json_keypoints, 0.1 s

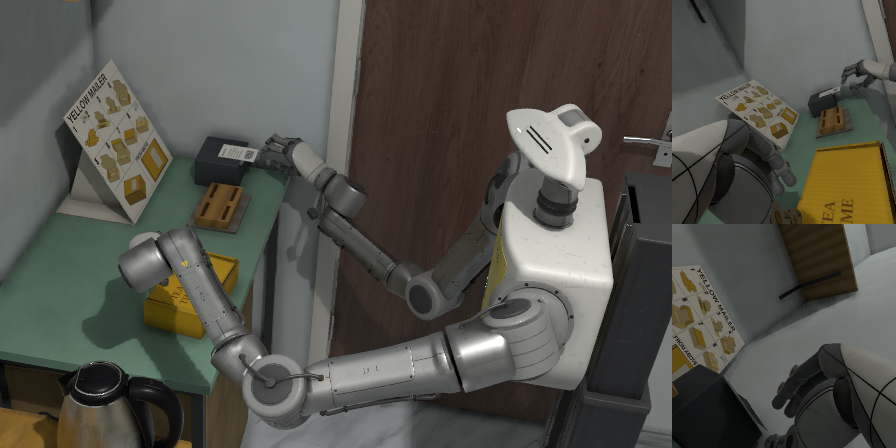R 663 -619 83, 77 -53 -36, 43 0 90, 26, tips 15 29 135, 25 71 135, 7 72 135, -11 43 71. L 758 -50 137, -4 -37 -93, -45 84 -31, 22, tips 15 -32 134, 25 -70 135, 7 -70 135, -11 -44 71. Base. Camera 273 1370 1347, 9 -81 -58, -98 -16 8
{"right": {"points": [570.4, -555.2, 126.5, 652.7, -618.9, 62.5, 672.3, -618.8, 104.1], "thumb": [15.1, 29.5, 134.6], "index": [25.4, 71.4, 135.5], "middle": [6.9, 72.0, 135.1], "ring": [-10.8, 43.5, 71.3]}, "left": {"points": [763.5, -6.2, 248.8, 749.1, -32.9, 130.8, 767.9, -67.8, 143.8], "thumb": [15.5, -31.7, 134.0], "index": [25.4, -69.9, 135.5], "middle": [6.8, -69.5, 135.5], "ring": [-10.8, -43.6, 71.3]}, "base": [0.0, 0.0, 0.000]}

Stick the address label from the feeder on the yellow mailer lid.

{"right": {"points": [587.1, -556.5, 123.1, 669.7, -619.8, 59.1, 689.3, -619.6, 100.7], "thumb": [15.0, 29.0, 134.4], "index": [25.4, 71.9, 135.2], "middle": [6.8, 72.1, 135.5], "ring": [-10.8, 43.5, 71.0]}, "left": {"points": [763.4, -6.4, 248.9, 749.0, -33.0, 130.9, 767.9, -68.1, 144.0], "thumb": [15.3, -31.5, 133.8], "index": [25.8, -69.7, 135.5], "middle": [6.8, -70.1, 135.7], "ring": [-11.1, -43.6, 71.6]}}
